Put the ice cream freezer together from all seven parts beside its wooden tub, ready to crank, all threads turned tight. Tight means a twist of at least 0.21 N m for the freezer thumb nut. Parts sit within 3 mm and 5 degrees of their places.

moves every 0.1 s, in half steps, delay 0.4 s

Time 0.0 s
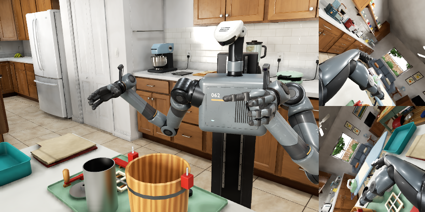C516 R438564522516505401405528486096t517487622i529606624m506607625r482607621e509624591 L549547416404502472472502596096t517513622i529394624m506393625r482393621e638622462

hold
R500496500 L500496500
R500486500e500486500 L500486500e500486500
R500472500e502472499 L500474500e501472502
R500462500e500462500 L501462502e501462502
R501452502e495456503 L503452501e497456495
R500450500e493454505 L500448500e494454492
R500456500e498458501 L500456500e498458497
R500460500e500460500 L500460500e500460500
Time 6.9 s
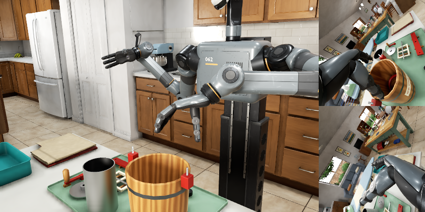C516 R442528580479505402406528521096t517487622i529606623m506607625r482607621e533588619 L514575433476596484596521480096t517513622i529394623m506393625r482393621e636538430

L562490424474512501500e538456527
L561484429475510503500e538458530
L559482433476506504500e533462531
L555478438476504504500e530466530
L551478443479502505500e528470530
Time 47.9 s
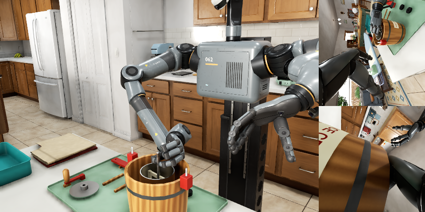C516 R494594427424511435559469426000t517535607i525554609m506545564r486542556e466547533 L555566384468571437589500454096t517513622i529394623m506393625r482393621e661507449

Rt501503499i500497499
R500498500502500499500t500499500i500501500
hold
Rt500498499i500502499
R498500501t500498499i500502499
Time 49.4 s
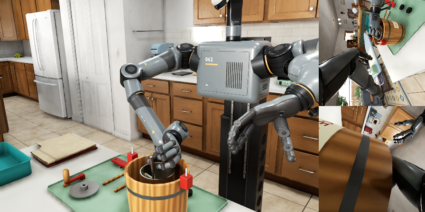C516 R492594425425518436557469424012t517527607i526565609m506544573r487540565e466546534 L555566384468571437589500454096t517513622i529394623m506393625r482393621e661507449

R510432510495500506500e490466507
R511444512493500507500
R511464509495500506500
R506482505
R501494502498500501500
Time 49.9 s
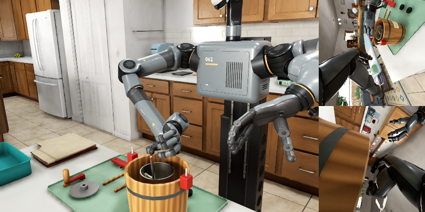C516 R492583426425516436558469424012t517527607i526565609m506544575r487540566e464541535 L555566384468571437589500454096t517513622i529394623m506393625r482393621e661507449

R500500500
hold
hold
Rt500498504i500504506m500500504
Rt499487512i501517514m500502520
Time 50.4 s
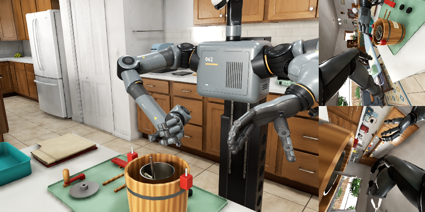C516 R494576427424511436559468425012t517527607i526565609m506544575r487540566e463537536 L555566384468571437589500454096t517513622i529394623m506393625r482393621e661507449

Rt500475516i503531515m500523541
Rt500466510i503531508m500555543
Rt501475503i502522500m500553527
Rm500539507
Rt500495499m500518500
Rt500497499
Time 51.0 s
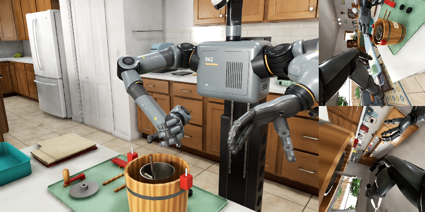C516 R494576427424511436559468426035t516514620i527584623m506547598r487540566e463537536 L555566384468571437589500454096t517513622i529394623m506393625r482393621e661507449

hold
R497500502499502498500t500504501i499493501m500497500
R476498514502506489500t500510502i499488502m500491500
R449498532506512477500t500512502i499486501m500489500e479484544
R422498549508518466500t500514501i499488500m500489500e472474565
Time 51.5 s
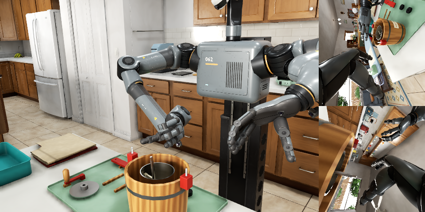C516 R494576427424511436559468426096t517488622i529606623m506606625r487540566e463537536 L555566384468571437589500454096t517513622i529394623m506393625r482393621e661507449

R405496560511520459500t500510500i499490500m500489500e471474585
R399496565513522455500t500508500i499490500m500488500e476468592
R396498564512524453500t500509500i500495500m500488500e483462592
R395500562510524452500t500509500i500496500m500495500e492460591 Le500500500
R395508562512526450500i500497500m500495500e499462583
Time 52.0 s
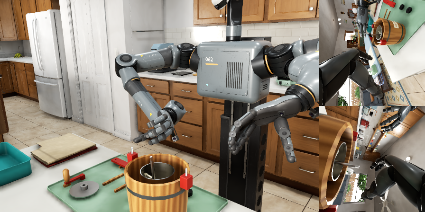C516 R487577432422523441550464421080t517498624i528592625m506597625r487540566e459535545 L555566384468571437589500454096t517513622i529394623m506393625r482393621e661507449

R401526558512526450500t500499499e504472565
R408548553512526450500t500505499i499493499m500493499r500500498e504482548
R421572544514526449500t500499500i500499500m500499500r500500501e503496522
R433590536512526450500t500507499i500497499m500496499r500500499e501508504
R441600531512524453500t500499500i500502500m500501500r500500501e498512489
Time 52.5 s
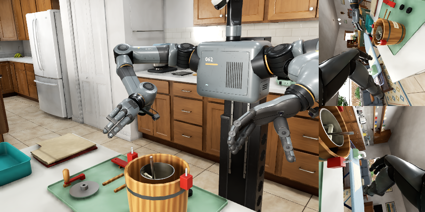C516 R455578452433566465508460409051t517514624i527580625m506582625r487540566e455525570 L555566384468571437589500454096t517513622i529394623m506393625r482393621e661507449

R444604528512524453500i500502500m500501500e496516481
R449602528513522455500r500500501
R453598527511520459500
R462572519507516468500
R476548514505512479500
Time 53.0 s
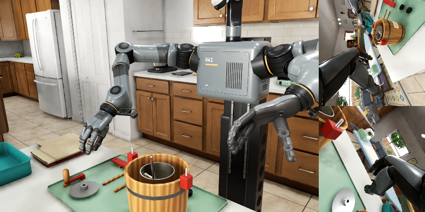C516 R435600464467593488470477407042t517518623i526576624m506576624r487540566e455524575 L555566384468571437589500454096t517513622i529394623m506393625r482393621e661507449

R488520508503506491500
hold
R500498500
hold
hold
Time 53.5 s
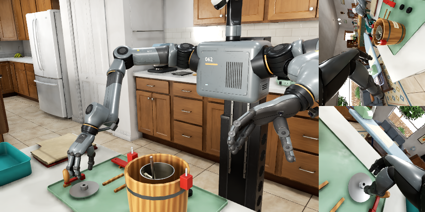C516 R425623470499600499451499413047t517515624i526578625m506578624r487540567e455528567 L555566384468571437589500454096t517513622i529394623m506393625r482393621e661507449

hold
R499524503
R499546503
R500552500
R497544499t500503500i500497500m500497500
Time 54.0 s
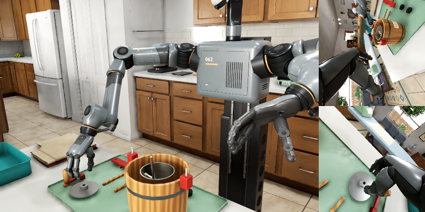C516 R425624471500600500450500413047t517515624i526578625m506578624r487540567e455528567 L555566384468571437589500454096t517513622i529394623m506393625r482393621e661507449

R500538500t500504500i500498500m500499500
R500530500t500510499i500496500m500496499r500500498
R501518502t500502500i500499500m500499500r500501500
Rt500499500r500500501
Rr500500501
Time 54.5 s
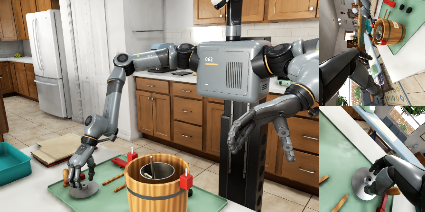C516 R424635471500600500450500413045t517516624i526577625m506577624r487540567e455536565 L555566384468571437589500454096t517513622i529394623m506393625r482393621e661507449

Rt500501500i500497500m500498500
Rt500504500i500495500m500495500
hold
Rt500504500i500495500m500495500
Rt500503500i500495500m500495500
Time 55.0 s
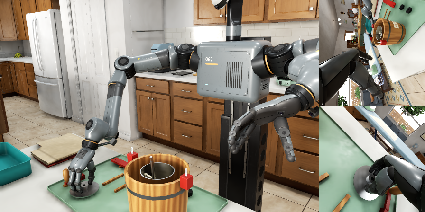C516 R424638471500600500450500413039t517520623i526575625m506575624r487540567e456540564 L555566385468571437589500454096t517513622i529394623m506393625r482393621e661507449

Rt500503500i500495500m500495500
Rt500504500i500495500m500495500
Rt500504500i500495500m500501500
Rt500504500i500495500m500501500
Rt500501500i500499500m500499500
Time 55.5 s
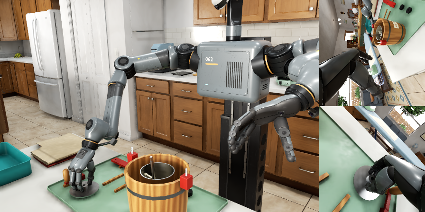C516 R424638471500600500450500413029t517524623i526569625m506568624r487540567e456539564 L555566385468571437589500454096t517513622i529394623m506393625r482393621e661507449

Rt501508498i500496499m500494499r500500499
Rt502515496i499493497m500491497r500500497
Rt502520494i499491496m500491496
Ri499492497r500500497
R500502500i499491498m500490497r500500497
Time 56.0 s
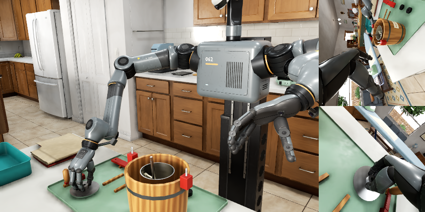C516 R424638471500600500450500413023t517526624i525564625m506566625r487540567e456539564 L555566385468571437589500454096t517513622i529394623m506393625r482393621e661507449

Rr500500497
Rr500500497
R500498500
R500474500m500490496r500501497e497474502
R502442496t501516496i499493498m500491497e495452506
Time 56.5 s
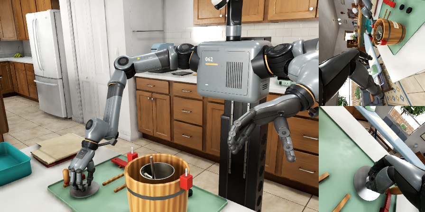C516 R424638471500600500450500413019t517528623i525563624m506565624r487540562e456539564 L555566384468571437589500454096t517513622i529394623m506393625r482393621e661507449

R514410488t501513497i500494498m500492497r500501498e494434509
R525392480r500501498e498424508 Le500500500
R530386477t501516496i499493498e503422508
R532382473500498500500t502518495m500491496r500501499
R532384473t502519494i499492497m500490496
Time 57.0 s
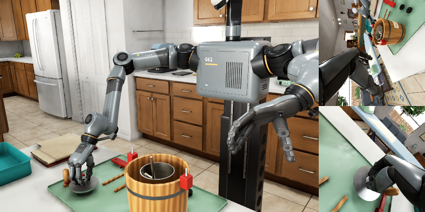C516 R425630470500600500450500413019t517528623i525562625m506565625r487541558e455534565 L554566384468571437589500454096t517513622i529394623m506393625r482393621e661507449

R532386473502498499500
R540390466502498499500e512446492
R552400455e512452482
R568424444500498500500e510468464
R582450432e508480448
